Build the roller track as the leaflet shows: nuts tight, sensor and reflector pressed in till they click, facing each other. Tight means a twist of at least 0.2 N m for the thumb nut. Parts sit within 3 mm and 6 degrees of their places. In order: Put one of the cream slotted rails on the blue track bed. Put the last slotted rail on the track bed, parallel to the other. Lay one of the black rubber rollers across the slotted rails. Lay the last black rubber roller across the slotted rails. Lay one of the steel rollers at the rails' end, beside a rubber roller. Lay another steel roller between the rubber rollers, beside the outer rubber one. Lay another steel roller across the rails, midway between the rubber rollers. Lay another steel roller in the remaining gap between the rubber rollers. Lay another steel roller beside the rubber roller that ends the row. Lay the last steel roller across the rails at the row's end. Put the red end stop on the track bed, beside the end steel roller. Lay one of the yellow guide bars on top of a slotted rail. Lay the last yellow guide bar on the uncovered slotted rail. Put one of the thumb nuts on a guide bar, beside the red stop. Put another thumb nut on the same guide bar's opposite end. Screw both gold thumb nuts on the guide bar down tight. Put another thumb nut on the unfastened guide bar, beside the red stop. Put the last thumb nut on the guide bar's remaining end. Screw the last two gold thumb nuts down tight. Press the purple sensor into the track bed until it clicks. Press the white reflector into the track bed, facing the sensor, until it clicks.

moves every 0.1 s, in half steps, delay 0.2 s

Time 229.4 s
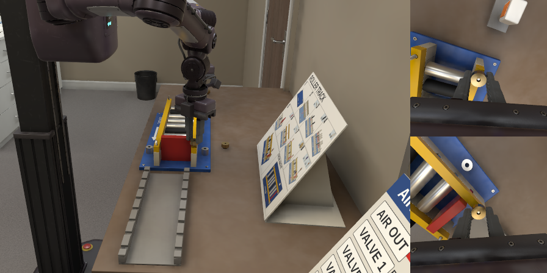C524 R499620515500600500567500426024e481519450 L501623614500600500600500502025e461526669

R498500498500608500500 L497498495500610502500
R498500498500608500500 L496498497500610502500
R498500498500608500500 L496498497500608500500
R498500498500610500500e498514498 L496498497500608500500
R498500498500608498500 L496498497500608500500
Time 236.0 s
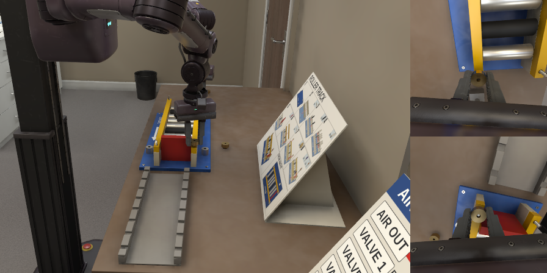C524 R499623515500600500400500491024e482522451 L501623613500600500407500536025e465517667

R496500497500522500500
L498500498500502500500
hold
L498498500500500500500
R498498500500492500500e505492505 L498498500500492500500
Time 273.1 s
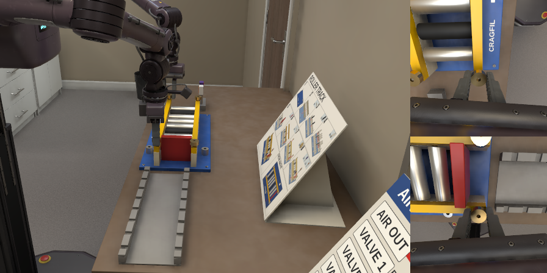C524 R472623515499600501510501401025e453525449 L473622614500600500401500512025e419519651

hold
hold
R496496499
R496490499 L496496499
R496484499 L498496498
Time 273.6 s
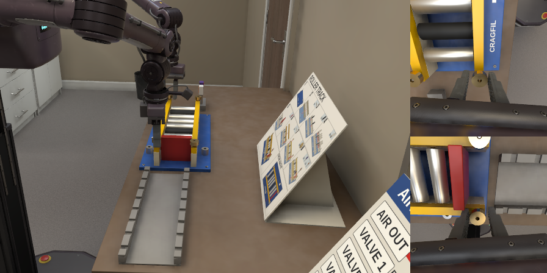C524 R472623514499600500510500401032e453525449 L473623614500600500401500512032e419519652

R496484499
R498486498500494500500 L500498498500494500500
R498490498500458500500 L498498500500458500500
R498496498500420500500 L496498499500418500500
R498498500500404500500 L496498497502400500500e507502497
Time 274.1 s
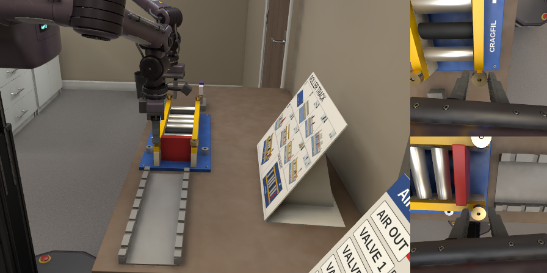C524 R472620515500600500517500401032e453522449 L474622614500600500400500505032e419519652

R496498499500400500500 L498498498502398500500
R498498498500400498500 L500498498500398498500
R498500498500400498500e502472513 L498498498500396500500
R496500497500402500500 L496498497500396500500
R496498497500402502500 L496498499500398500500
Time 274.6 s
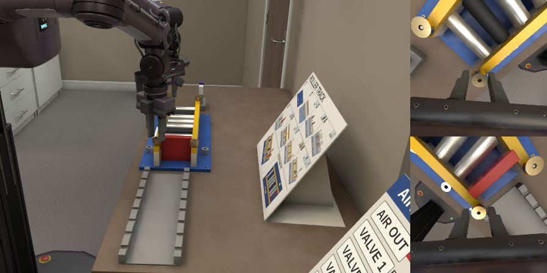C524 R472619515500600500589500453032e453515452 L473623614500600500437500422032e419521652

R498498498500402500500 L498498500500398500500e504506499
R498498498502400500500 L498498498502398500500
R498498498502400500500 L499498496502398500500
R498500498500402500500 L496498497500398500500
R498500500500402500500 L498498500500396498500e502502500
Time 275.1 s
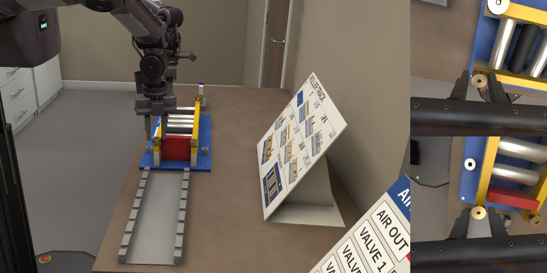C524 R472619515500600500589500545032e453508456 L473622614499600500530500405032e418523652

R496498499500408500500e498472524 L498498500502396500500
R496498497500442500500 L498498498500398500500
L496498497500398500500
L496498497500398500500
L498498498502398500500
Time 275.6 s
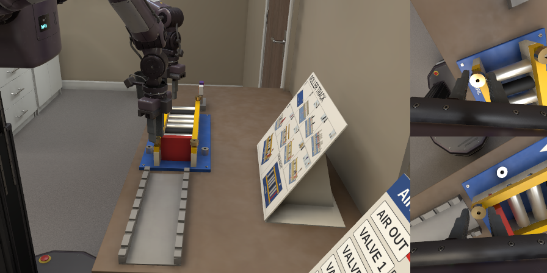C524 R472619515500600500536500593032e453503460 L473622614500600500596500473032e417525653

L498498498502398500500
L498498498500398500500e507502497
L498498498500398500500
L498498498500396500500
L496498497500398500500
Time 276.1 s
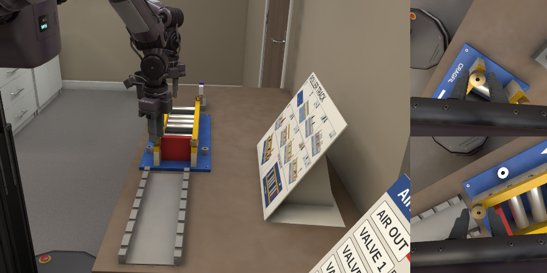C524 R472620515500600500537500593032e453503459 L474622614500600500576500565032e417526653

L496498499500398500500
L496498499500398500500
L498498498500396500500e505504497
L498498498502396500500
L498500498502406500500
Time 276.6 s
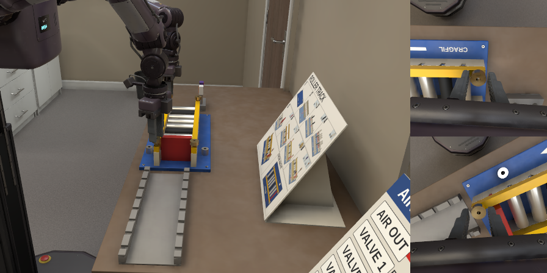C524 R472619515500600500537500593032e453503460 L473622614500600500488500599032e416528653

L498498498500442500500
L498498498500480500500
hold
R498498498500500500486 L496498499500500498468
hold
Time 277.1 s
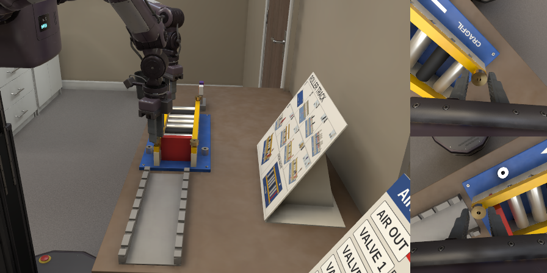C524 R472620515500600500537500593032e453503460 L474622614500600500437500578032e416529653

L498498498
hold
L498498498
hold
hold
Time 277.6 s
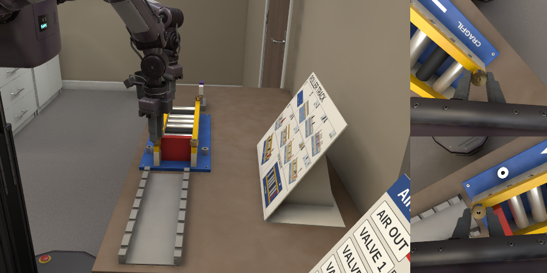C524 R472619515500600500537500593025e453503460 L473622614500600500437500578025e416529653

hold
R498500498500546498492 L498498498500546500500e507494497
R498500498500592498500 L498498498500592500500
R498500498500606500500 L498498498500606500500
R498500498500608500500 L498498498500608500500
R498500500500608500500 L498498500500608500500e511490496
R498500500500608500500 L498498500500608500500
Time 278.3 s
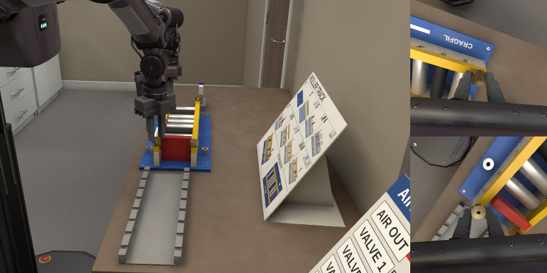C524 R472619515500600499586500552024e454509456 L473622614500600500497500600025e416528653

R498500500500608498500 L498498500500608500500
R498500500500608498500e500524488 L498498500500608500500
R498500500502608500500 L498498500500608500500
R498500500500608500500 L498498502500608500500
R500500498500608500500 L500498502500608500500
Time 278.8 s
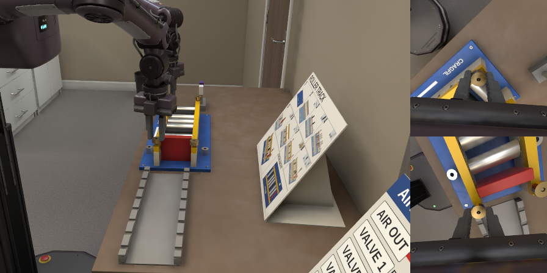C524 R472620515500600500588500453024e453517451 L473623614500600500585500553025e417526653

R500500498500608498500 L500498502500610500500
R500500498500608498500e499522494 L500498502500608500500e513488494
R500500498500610500500 L500498502502608500500
R500500498500608500500e502502502 L502498502502608498500
R500500498500608500500 L502498502500608498500
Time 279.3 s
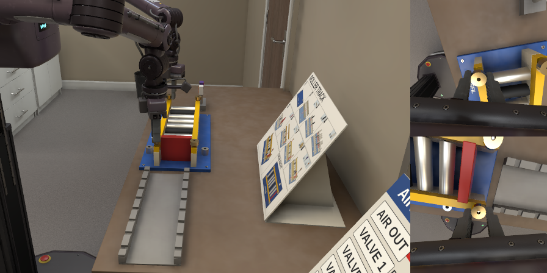C524 R472620515500600500504500400024e453524449 L473623614499600499589500454025e418524652

R500500498498608500500e501496504 L502498502500608498500
R500500498498608500500e503496507 L502498500500608498500
R498500498500608500500e502496502 L502498500500608498500e507488495
R499500496500610500500e502500502 L502498500500608498500
R499500496500608500500e500502500 L502498500500608500500
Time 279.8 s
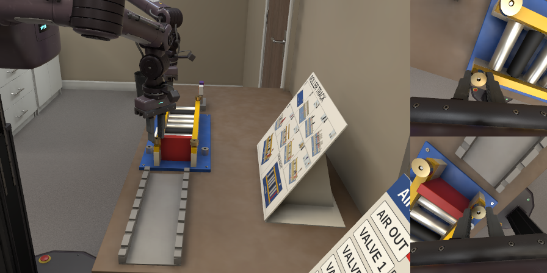C524 R472620515500600500416500445024e453524449 L473623614499600500506500400025e418522652

R499500496500608500500e502502502 L502498498500608500500
R499500496500608500500 L502498498498608500500
R498500498498608500500e501498504 L502498498498608500500
R498500498500608500500e503494507 L502498498498608500500
R498500498500608500500 L500498498500608500500
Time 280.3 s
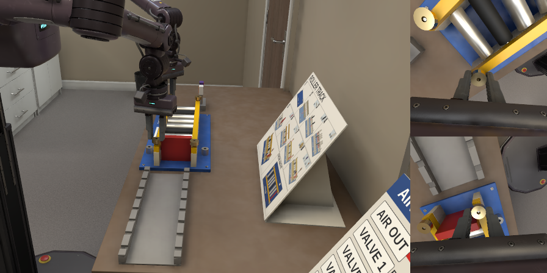C524 R472620515500600500410500544024e453524449 L473623614500600500417500444025e419519652

R498500498500608500500 L500498498500608500500
R498500498500600500500 L500498498500600500500
R498500498500562500500e498510498 L500498498500562500500
R498500498500522500500 L500498498500522500500
hold
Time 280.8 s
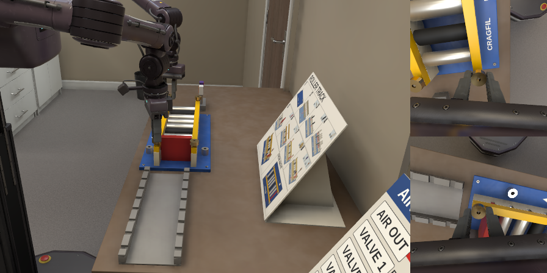C524 R472620515500600500485500599024e452528448 L473623614500600500407500536025e420518651

hold
R496500497500500500510 L500498498500500500510
R496500497500500500508 L500498498500500500508
hold
hold
hold
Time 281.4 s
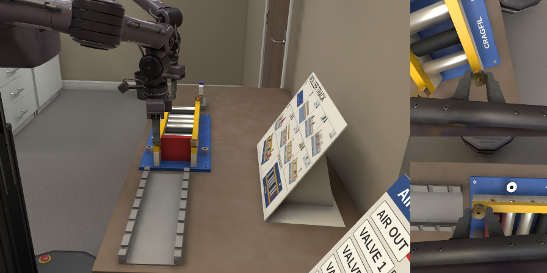C524 R472620515500600500490500599024e452528448 L473623614500600500409500541033e420518651

hold
R498498500500492500500 L496498497500492500500
R498498500500454500500e504484509 L496498497500452500500
R498498498502412500500e506458511 L496498499500412498500e500502500
R498498498500396500500 L496498499500396498500
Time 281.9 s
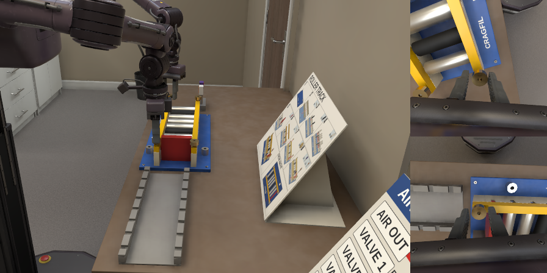C524 R472620515500600500482500598032e453526449 L474623614500600500406500533033e420519651

R498498498500392498500e504466513 L498496498500392500500
R498500498500392500500 L496498497500392500500
R500498498500392500500 L498498498500392500500
R496498497500392500500 L498498498500392500500
R496498497502392500500 L498498500502392500500
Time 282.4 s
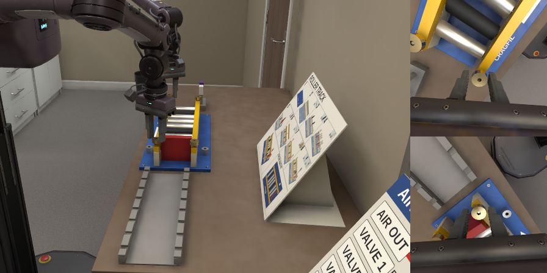C524 R472620515500600500408500538032e453517452 L473623614500600500421500439033e419521652

R498498498500392500500 L496498499502392500500e504506499
R498498498500392500500 L498498498500392500500
R498498500500392500500 L498498498500392500500
R498500500500392500500 L498498498500392500500e504504499
R498498498500392500500 L496498497500392498500
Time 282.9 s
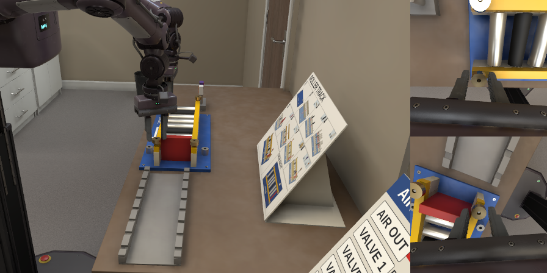C524 R472620515499600500420499440032e454511455 L474623614500600500512500401033e418523652

R499498496502392500500e498468522 L498498498502392498500
R496498497502392500500 L496498497502392500500
R496498497500392498500 L498498498500392500500
R496500497500392500500e501500504 L498498500500392500500
R498498498500392500500e502508500 L496498499500392500500
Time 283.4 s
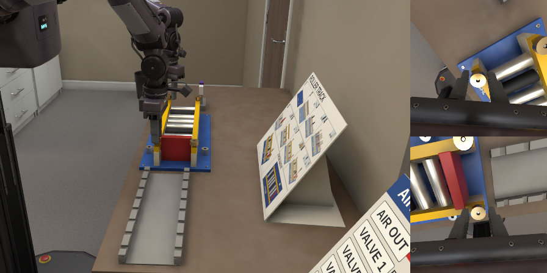C524 R472620515500600500511500401032e453502460 L473622614500600500592500460033e417525653

R498500498502394500500e500504498 L499498496500392500500
R498498498502392500500e500504498 L497498495500392500500
R498498498500392500500e501500504 L498498498500392500500
R498498498500392500500e502504502 L498498500500392500500
R498500498500392500500e501502504 L498498500500392500500
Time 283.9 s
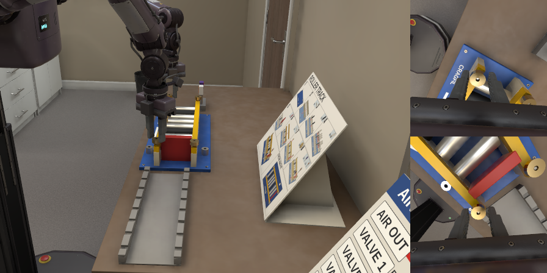C524 R472620515500600500591500459032e453503460 L473622614500600500581500558033e417527653

R498500498500392500500e501502504 L496498497500392500500
R498498500500392500500 L498498498500392500500
R496500497500392500500e501498504 L498498498500392500500e507502497
R496498497500392500500 L496498499500392500500
R498498498502400500500 L498498498500400500500
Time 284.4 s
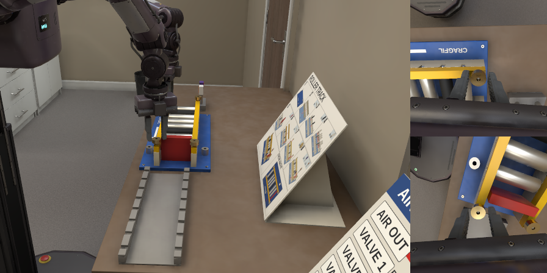C524 R472620515500600499582501557032e453502460 L474622614500600500491500600033e416528653

R498498500502438500500 L496500497500438500500
R498500500500478500500 L498498498500478500500
R498500498
R498498498500502500486 L498498498500502500468
hold
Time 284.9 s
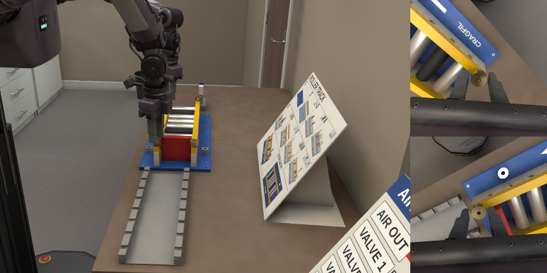C524 R472620515500600500536500593032e452499463 L473623614500600500437500578033e416529653

hold
hold
hold
hold
R498498498500506500492 L498498498500506500500
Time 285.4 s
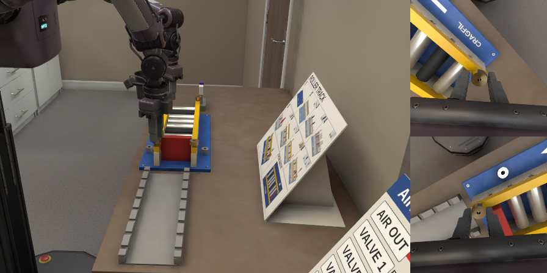C524 R472620515500600500537500593024e452499463 L473623614500600500438500578025e416529653

R496500497500546500500 L498498498500544500500
R496500497500588498500 L498498498500588500500
R498500498500604500500 L498498498500606500500e511490496
R498500498500606500500 L498498498500606500500
R498500500500608500500 L498498500500608500500
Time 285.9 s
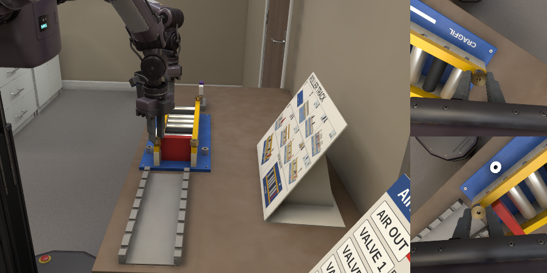C524 R472620515500600500573500568024e453504459 L473623614500600500478500597024e416528653

R498500500500608500500 L498498500500608500500
R498500500500608498500 L498498500500608500500
R498500498500608498500e501526486 L498498500500608500500e507490495
R498500498502608500500 L498498500500608500500
R498500498500608500500 L500498500500608500500
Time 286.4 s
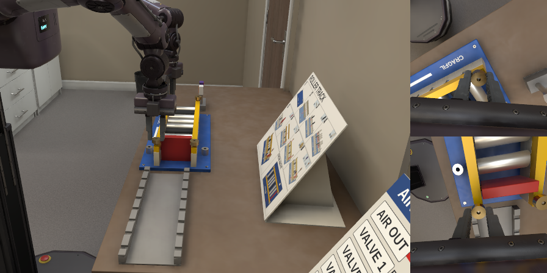C524 R472620515500600499596500472024e453512454 L473623614500600500572500569024e417526653

R498500498500608500500 L500498502500608500500
R500500498500608500500 L500498502500608500500
R500500498500608500500e499524494 L500498502500608500500e511488496
R500500498500608500500 L500498502500608500500
R500500498498610500500 L502498502500608500500
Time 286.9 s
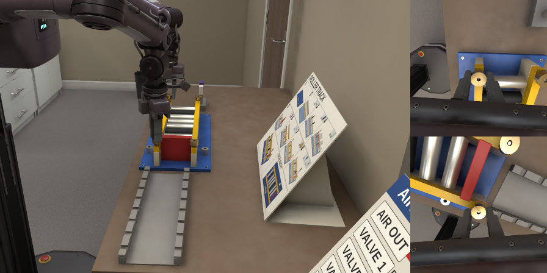C524 R472620515499600500525500403024e453520450 L473623614500600500596500473024e418525653

R500500498498610500500 L502498502500608500500
R500500498500608500500e500502500 L502498500500608500500
R500500498500608500500 L502498500500608498500
R498500498498608498500e500500500 L502498500500608498500
R499500496498608500500e503494507 L502498500500608500500e507490497
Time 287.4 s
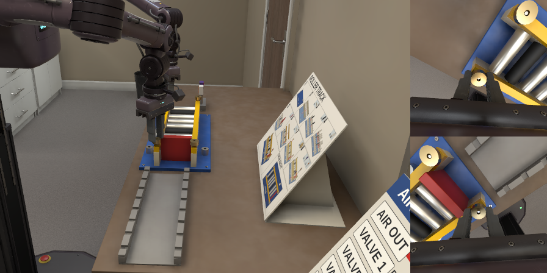C524 R472620515499600500429500430024e453525449 L473623614499600500526500403024e418523652

R499500496500608500500e500500500 L502498500500608500500
R499500496500608500500e500500500 L502498498500608500500
R499500496500608500500e500504500 L502498498498608500500
R499500496500608500500e503494505 L502498498498608500500
R498500498500608500500 L502498498500608500500
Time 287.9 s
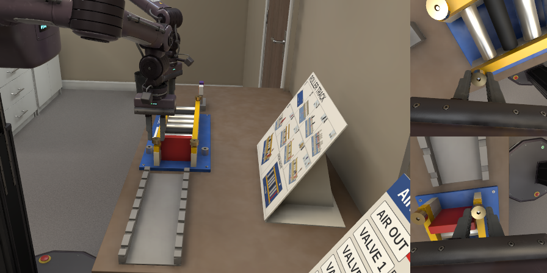C524 R472620515500600500403500525024e453525449 L473623614500600500430500428024e419520652

R498500498500608500500e503502507 L500498498500608500500
R498500498500608500500e503498507 L500498498498608500500
R498500498500602500500 L500498498498600500500
R498500498500562500500 L500498498500562500500
R496500497500522500500 L500498498500522500500
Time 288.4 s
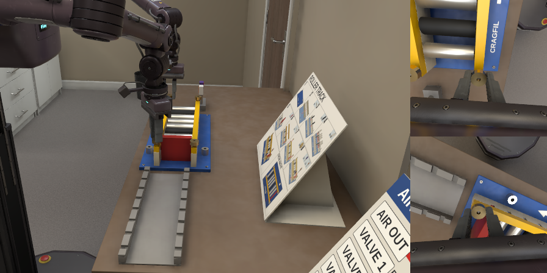C524 R472620515500600500471500596024e453525449 L473623614500600500403500523024e420518651

hold
hold
R496500497500498500510 L500498498500500500510
R496500497500498500508 L500498498500500500508
hold
hold
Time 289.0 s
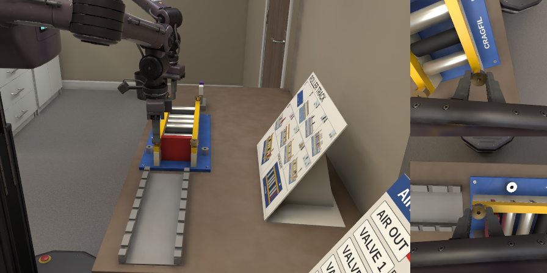C524 R472620515500600500489500599024e452526448 L473623614500600500409500541024e420518651

hold
L498498498500498500500
R498498500500492500500 L496498497500490500500
R498498500500454500500e503486507 L496498497500454500500e504498499
R498498498500414500500 L496496499500414500500
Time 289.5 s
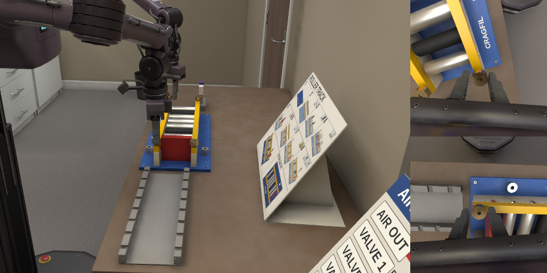C524 R472620515500600500487500599032e453526449 L474623614500600500407500538032e420518651

R498498498500396500500e504474511 L496496499502396500500
R498500498500392500500 L496498499502392500500
R498498498500392500500 L498498498500392500500
R496498497500392500500e502472511 L498498498500392498500
R498498500502392500500 L498498498500392498500e503504496
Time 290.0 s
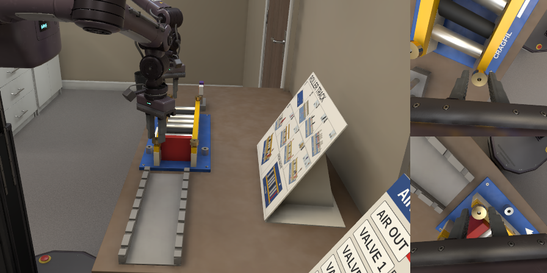C524 R472620515500600500412500547032e453519451 L473623614500600500415500448032e419520652

R498498500500392500500 L496498497500392500500
R498498498500392500500e503474519 L498496498500392500500
R498500498500392500500 L498498500502392500500
R496500497500392500500e501470518 L498500498502392500500
R496498497500392500500 L496500497500392500500
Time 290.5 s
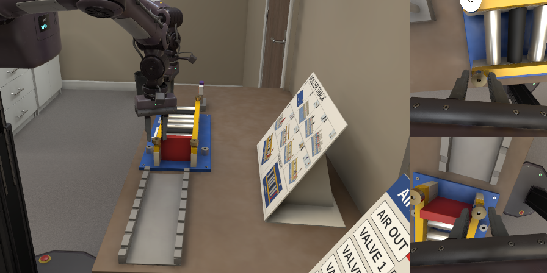C524 R472620515500600500414500448032e454511455 L473622614500600500502500400032e418522652

R498498498502394500500 L498496498500392500500
R498498498502394500500e498470524 L496498499500392500500
R498498498500392500500e499478518 L498498498500392500500
R498498498500392498500e500492512 L498498498502392500500
R496500497502392500500e500502500 L498498498502392500500
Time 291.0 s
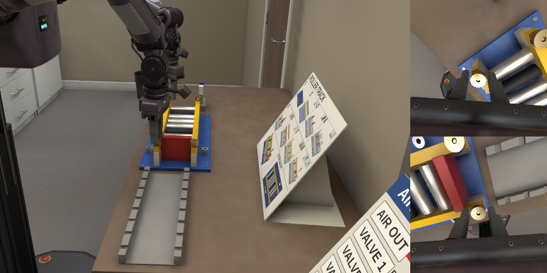C524 R472620515500600500500500400032e453504459 L473623614500600499587500451032e417525653

R496498497500392500500e501502504 L496498497500392500500
R498498498500392500500e502502502 L498498498500392500500
R498498498500392500500e502504500 L496498497500392500500
R498500498500392500500e501502504 L498498498500392500500
R498500500502392500500e501504504 L498498498502392500500
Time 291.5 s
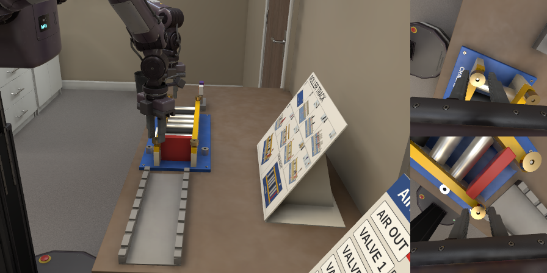C524 R472620515500600499586500449032e453503460 L473623614500600500587500550032e417526653

R498498500502392500500e500500500 L498498498502392500500
R498498498500392500500e501502504 L498498498500392500500
R497500495500392500500e502504502 L496498499500392500500
R496500497500392500500e501500504 L496498499500392500500
R498498498500392500500 L498498498500392500500
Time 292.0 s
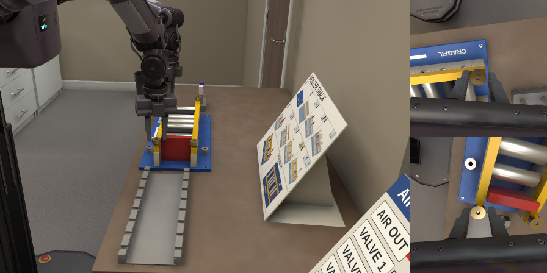C524 R472620515500600500588500548032e453503460 L473623614500600500502500600032e416528653

R498498500500400500500 L498498498500400500500
R498498500500438500500 L498498498500438500500
R498498498500478500500 L496498499500478500500
hold
R498500498502500500486 L498498498502500500468
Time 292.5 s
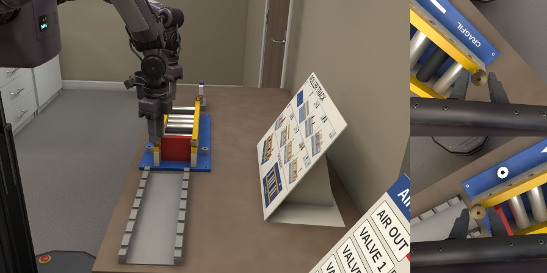C524 R472620515500600499536501593032e453499463 L473623614500600499437500578032e416529653

hold
hold
hold
hold
hold
